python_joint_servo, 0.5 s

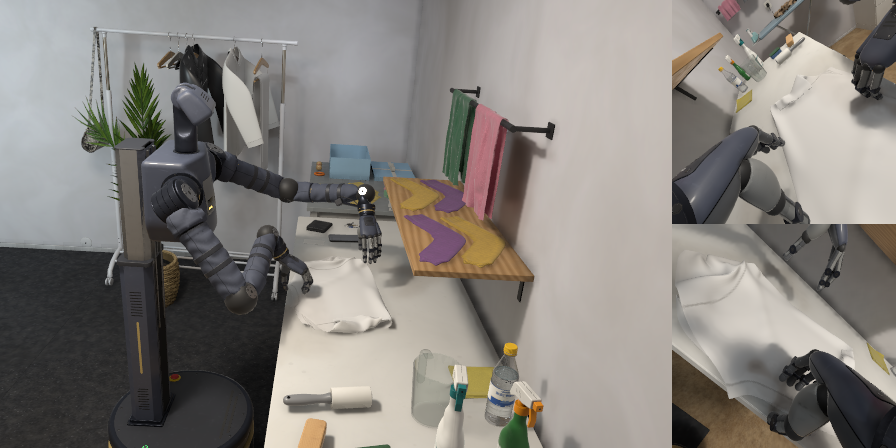R joints 37 17 -75 116 7 -98 71, 407 0 135, -3 0 -100, 99 10 -3, 45, tips 15 17 124, 21 76 125, 4 77 125, -13 77 122, -27 80 109. L joints 61 23 -47 58 84 -79 -60, 646 117 228, 1 0 -100, -17 99 0, 96, tips 15 10 124, 21 -100 126, 4 -105 125, -13 -105 122, -28 -103 103. Torso joints 689. Base. Camera 495 -1775 1042, 2 94 -35, 100 0 6
right.servo_j([0.653, 0.295, -1.306, 2.020, 0.128, -1.704, 1.241])
right.gripper.move(0.045)
right.move_thumb(0.015, 0.017, 0.124)
right.move_index(0.021, 0.076, 0.125)
right.move_middle(0.004, 0.077, 0.125)
right.move_ring(-0.013, 0.077, 0.122)
right.move_little(-0.027, 0.080, 0.109)
left.servo_j([1.073, 0.409, -0.816, 1.012, 1.465, -1.378, -1.039])
left.gripper.move(0.096)
left.move_thumb(0.015, 0.010, 0.124)
left.move_index(0.021, -0.100, 0.126)
left.move_middle(0.004, -0.105, 0.125)
left.move_ring(-0.013, -0.105, 0.122)
left.move_little(-0.028, -0.103, 0.103)
torso.move(0.689)
base.move(0.000, 0.000, 0.000)

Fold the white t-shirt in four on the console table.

right.servo_j([0.637, 0.310, -1.336, 2.007, 0.102, -1.670, 1.264])
right.move_thumb(0.015, 0.016, 0.124)
right.move_index(0.021, 0.076, 0.126)
left.servo_j([1.073, 0.408, -0.816, 1.011, 1.466, -1.378, -1.039])
left.move_index(0.021, -0.104, 0.125)
left.move_little(-0.028, -0.104, 0.103)
